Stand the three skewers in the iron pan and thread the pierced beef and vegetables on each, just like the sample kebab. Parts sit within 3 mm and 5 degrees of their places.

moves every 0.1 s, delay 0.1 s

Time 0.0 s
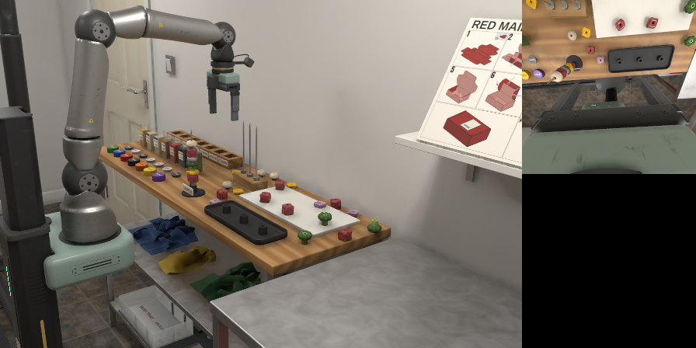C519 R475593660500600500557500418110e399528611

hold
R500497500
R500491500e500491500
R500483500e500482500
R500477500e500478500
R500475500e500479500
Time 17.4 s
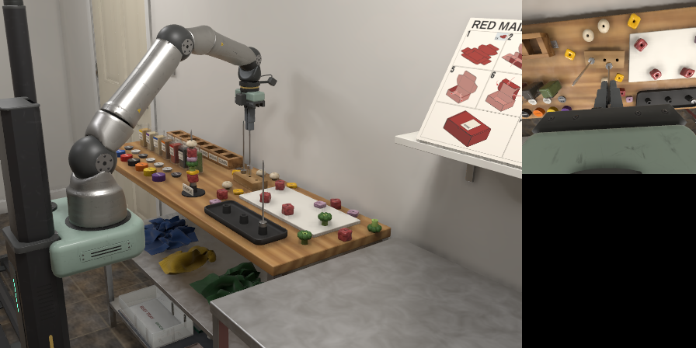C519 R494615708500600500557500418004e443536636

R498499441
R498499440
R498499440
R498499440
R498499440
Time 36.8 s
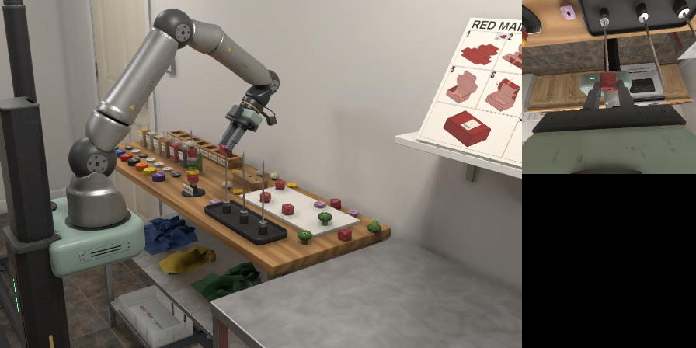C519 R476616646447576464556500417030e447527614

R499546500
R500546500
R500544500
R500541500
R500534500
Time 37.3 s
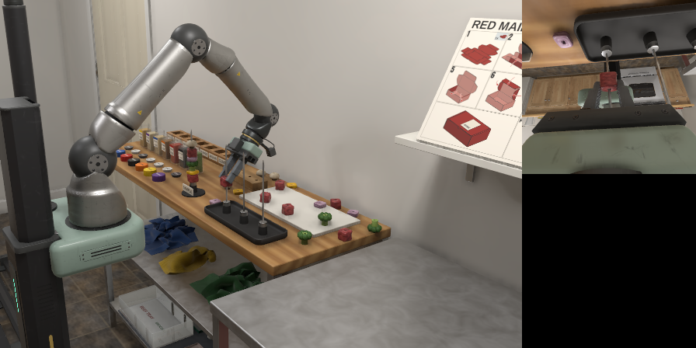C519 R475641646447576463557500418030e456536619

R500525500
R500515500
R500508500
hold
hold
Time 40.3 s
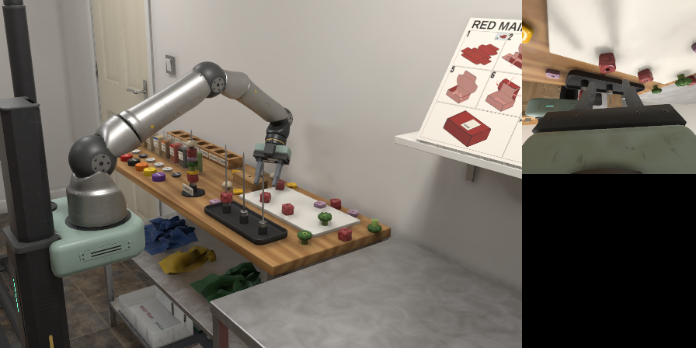C519 R506648664477577440593500464049e465563639

R500516500
R500520500
R500519500
R500514500
R500508500
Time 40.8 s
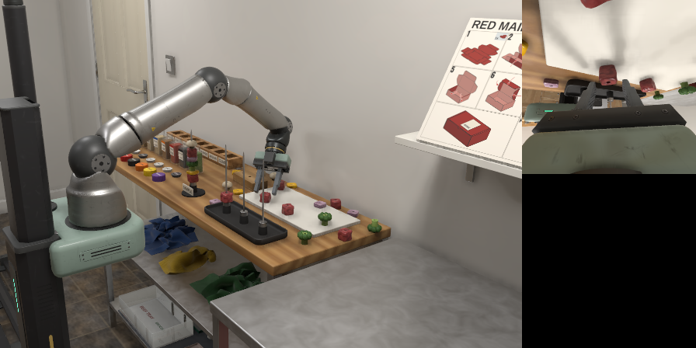C519 R506656664477577440593500464049e467567641

R500504500
hold
hold
R500500500
R500500500500500500479
hold
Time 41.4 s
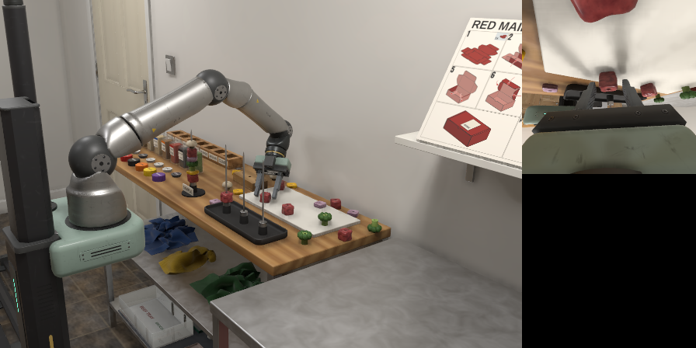C519 R506658664477577440593500464049e467568641

hold
hold
R500499500
R500493500
R499485498500501500500
R497473492500504500500
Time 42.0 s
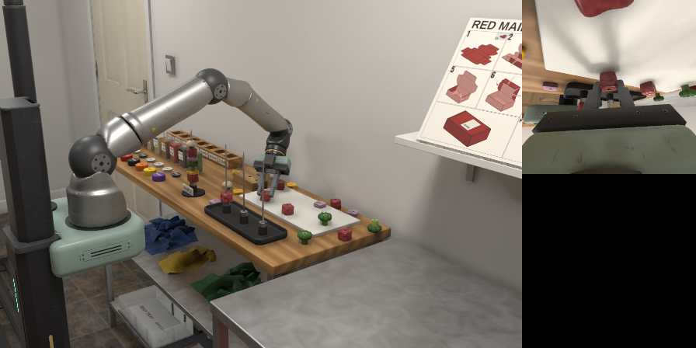C519 R506656664477577440593500464030e467567641

R495462485500507500500e497471481
R493455478500510500500
R490453473500512500500
R489453471499514500500
R490452471499515501500
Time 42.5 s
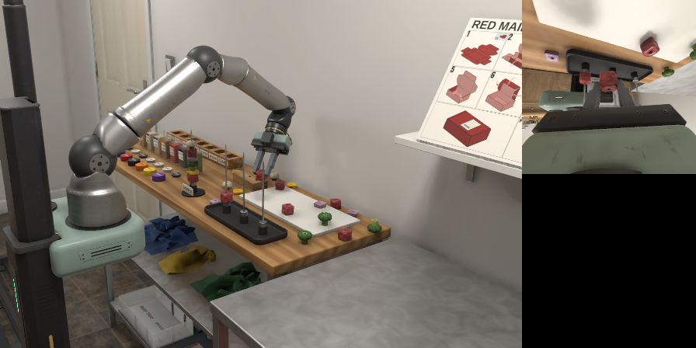C519 R502634653467577445586500449030e463551630

R491452472500515501500
R490453472500514500500
R488456470500514500500
R487461469500514501500
R485472470500513501500
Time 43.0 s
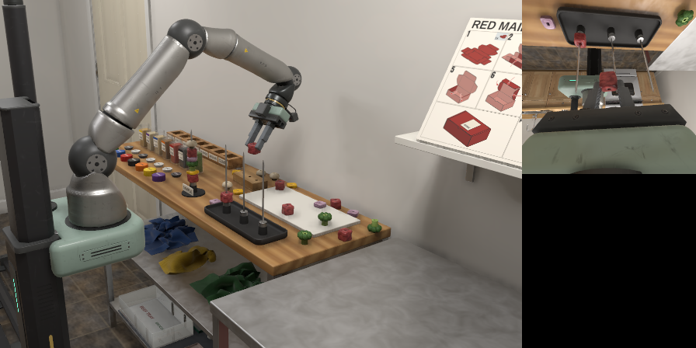C519 R496609637453577456568500427030e455533616

R485485474500511500500
R488495481499507500500
R492501488499504500500
hold
R499500499
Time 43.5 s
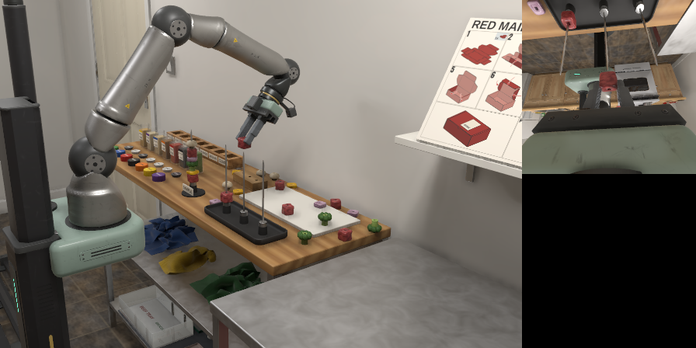C519 R489604626447577463557500418030e447525607

hold
hold
R500504500
R500509500
R500511500
R500512500
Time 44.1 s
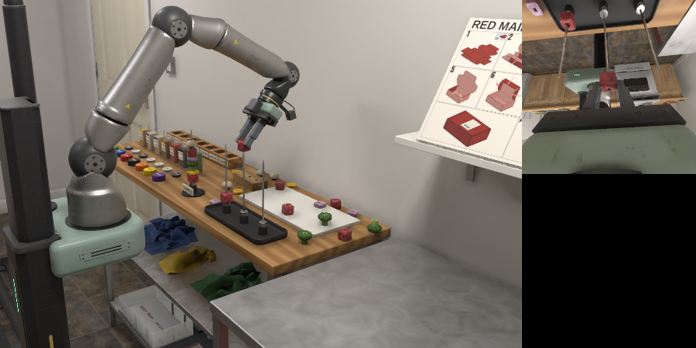C519 R489606626447577463557500418030e447525607

R500518500
R501527500
R500536500
R500543500
R500546500501500500500
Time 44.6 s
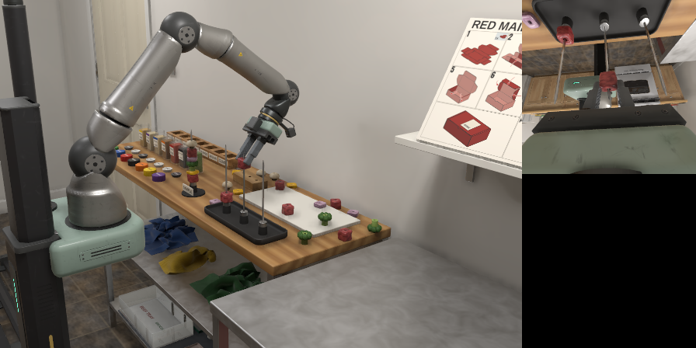C519 R489621626447577463557500418030e451529609

R500546500
R500544500
R500541501e518519504
R500533500
R500525500
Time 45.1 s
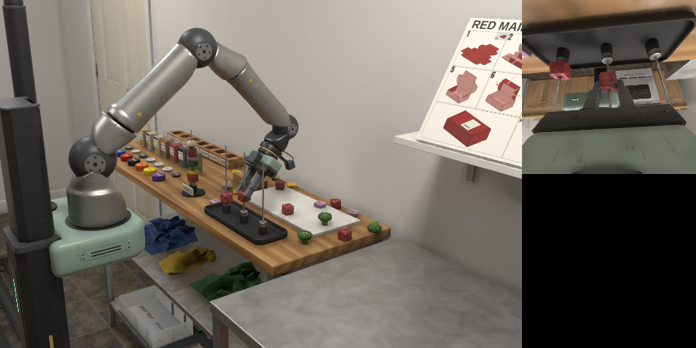C519 R489645626447577464557500418030e462539612

R500515500
R501508500
R500503500
hold
hold
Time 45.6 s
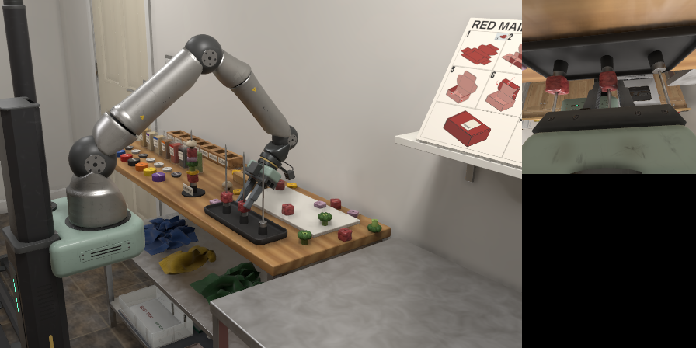C519 R489651626447577464557500418030e465543613

hold
R500500500500500500519
hold
hold
hold
R503499502500501500500
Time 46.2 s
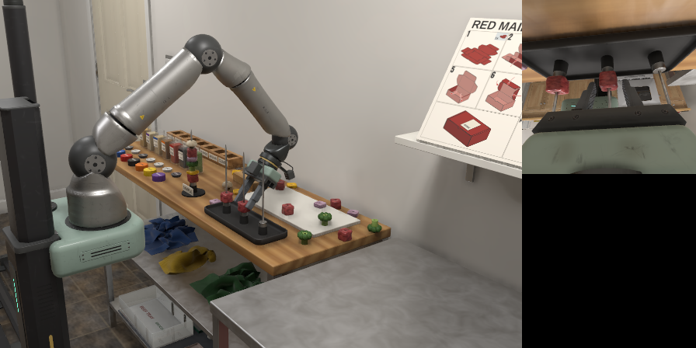C519 R489651626447577464557500418049e465542613

R508497506500503500500
R518496511500505500500
R530496516499507501500
R541497518499509501500
R547498519500510500500
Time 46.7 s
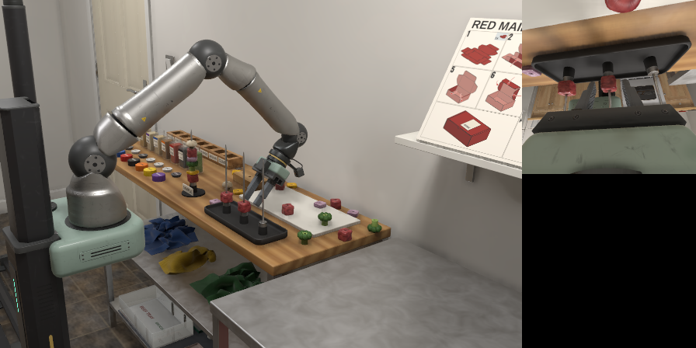C519 R497649630444576467551500414049e469548615

R545499516501509499500
R538500514500508500500
R528500510500506500500
R517501506500504499500
R509500503
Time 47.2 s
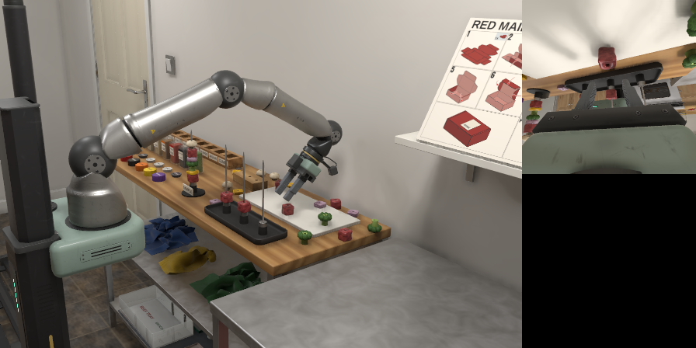C519 R519648639440576476537500407049e479567618

R504500502
hold
hold
hold
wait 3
R500508500
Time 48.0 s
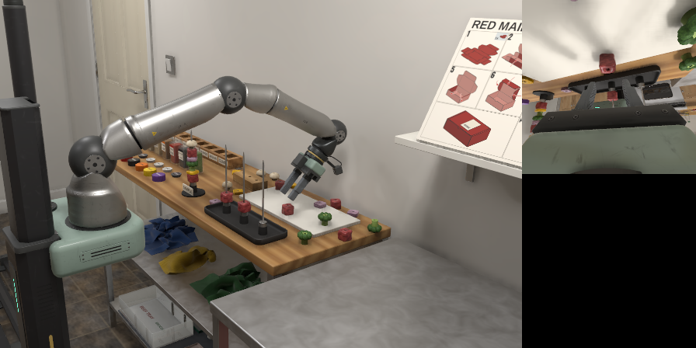C519 R521648640440577477535500406049e480569618

R500516500
R500520500
R500519499
R500514500
R500509500
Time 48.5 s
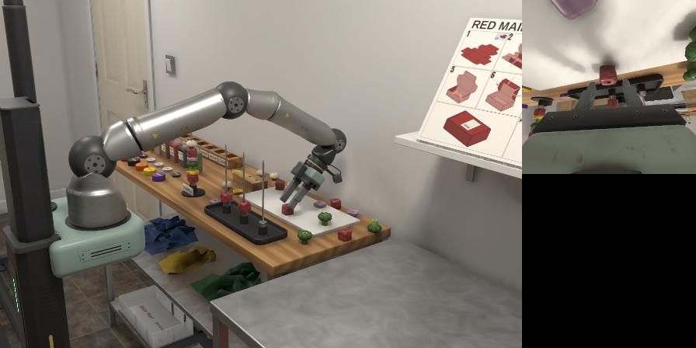C519 R521656639440577477535500406049e482574619

R500504500
hold
hold
R500500500500500501478
hold
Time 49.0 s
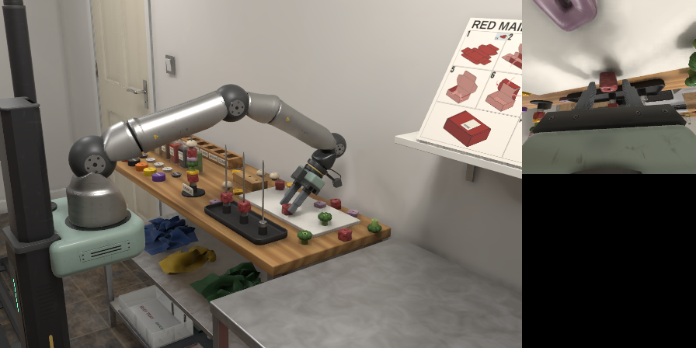C519 R521658639440577477535500406049e482575619

hold
hold
R499499500
R499492499
R499482496500499499500
R496467488500498499500
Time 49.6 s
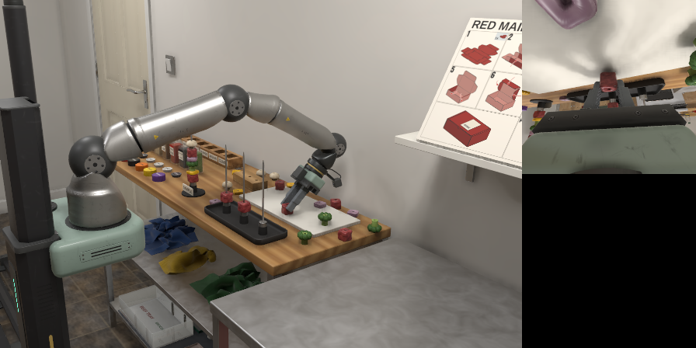C519 R521657639439576477535500406029e482574619

R492455480500496500500
R490447475500495501500
R489445473500494501500
R488444472500493501500
R487444472500493501500
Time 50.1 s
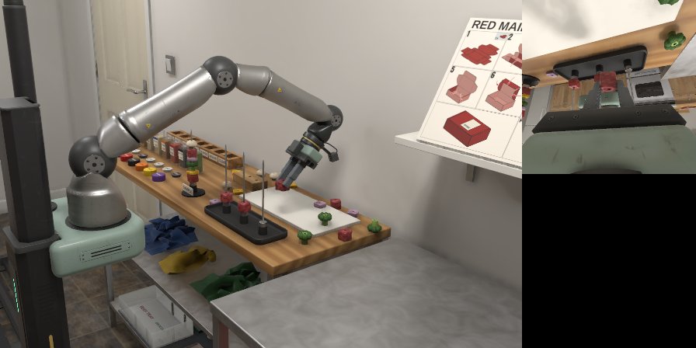C519 R517633629442577473542500409029e474553612

R486446472499493501500
R485450471499493500500
R482463471500494500500
R480477472500495500500
R484490480500497500500
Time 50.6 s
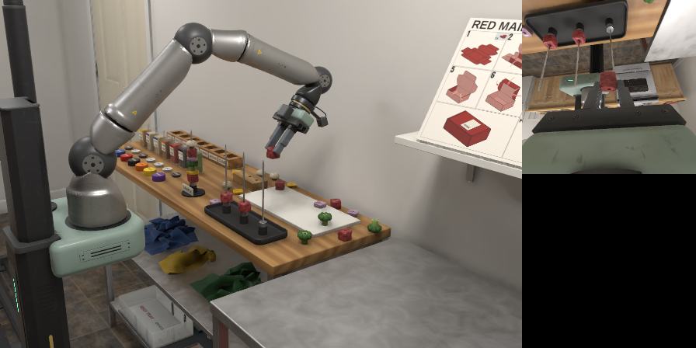C519 R508606613446577466554500416029e459533604

R489499488500498500500
R495502494
hold
hold
hold
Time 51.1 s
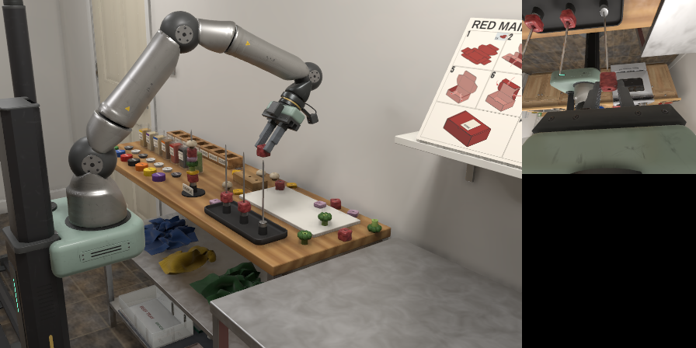C519 R503604606447577464557500418029e453528601

hold
R500504501
R500509501
R500511500
R499512500e504503497
R500518500
